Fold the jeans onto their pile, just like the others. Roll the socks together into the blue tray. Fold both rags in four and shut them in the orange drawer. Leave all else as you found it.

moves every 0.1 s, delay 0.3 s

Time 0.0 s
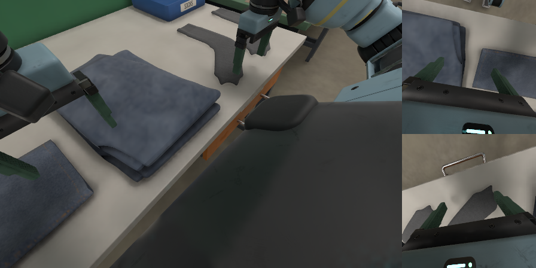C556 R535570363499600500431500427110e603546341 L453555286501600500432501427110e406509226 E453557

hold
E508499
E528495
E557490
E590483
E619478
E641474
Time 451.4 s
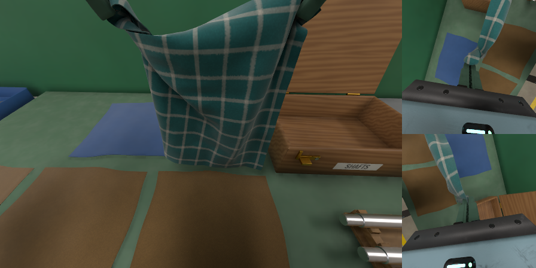C541 R533504321468587537513465593002e608505280 L471504322532587537512535407003e396502279 E500542

hold
hold
hold
hold
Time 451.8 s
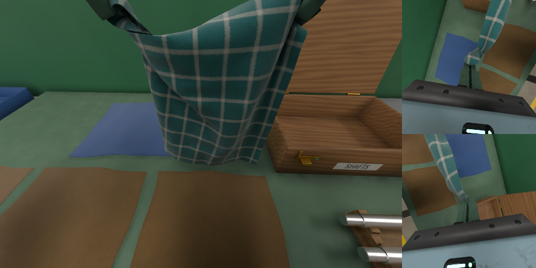C541 R533504321468587538513465593002e608505280 L471504322532587537512535407003e396502279 E500542

hold
hold
hold
hold
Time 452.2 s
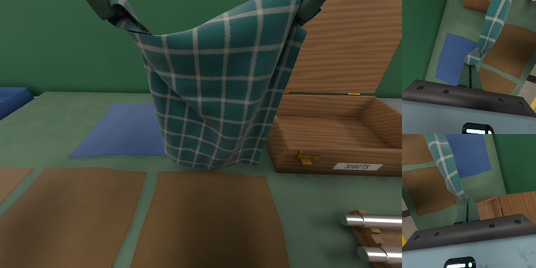C541 R533504321468587538513465593002e608505280 L471504322532587537512535407003e396502279 E500542

hold
hold
hold
hold
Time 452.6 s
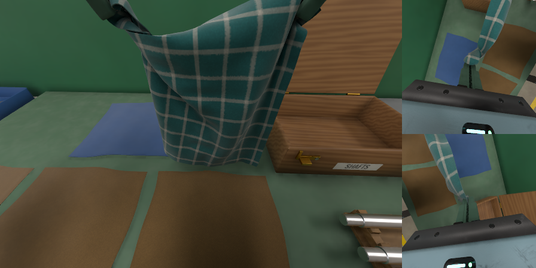C541 R533504321468587538513465593002e608505280 L471504322532587537512535407003e396502279 E500542

hold
hold
hold
R500499499 L499499499498493498500
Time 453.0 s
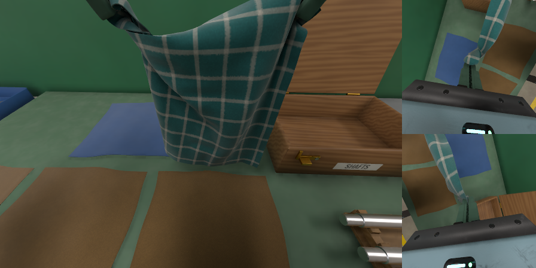C541 R533504321468587538513465593002e608505280 L471504322532587537512535407003e396502279 E500542

L499499498495486495500
R500499498499499500500 L500499498494484494500
R500499498 L500500498494484494500
R500500498 L500500498494484493500
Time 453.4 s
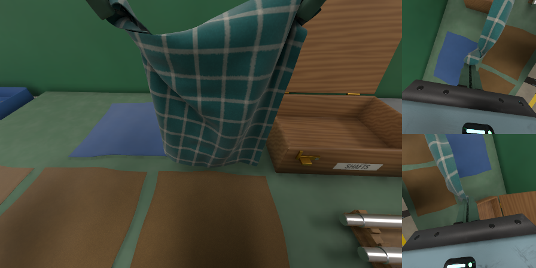C541 R533504321468587538513465593002e608505280 L470504321531587537523531408003e396501278 E500542

R500500497 L499499498494484493500e497496495
R500499497499500500500 L499499498494485494500
L499499497494485494500
R500499498 L500500498494484494500
